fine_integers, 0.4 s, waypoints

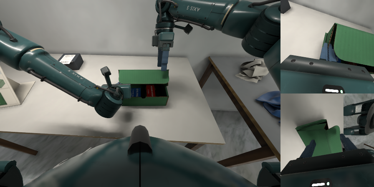R 496 -92 207, -41 0 -91, -91 -1 41, 81. L 468 93 123, 88 2 -47, 3 -100 2, 2. Base. Head 0 49. Camera 107 0 470, 66 0 -75, 0 -100 0
49615,-9216,20701,19985,-19812,-4264,8101,46776,9278,12350,26959,466,16119,190,0,0,0,-16,8508

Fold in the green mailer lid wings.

48841,-6160,18635,19978,-19915,-4231,8156,46881,9277,12258,27030,466,16003,1206,-5,17,1,-18,8502
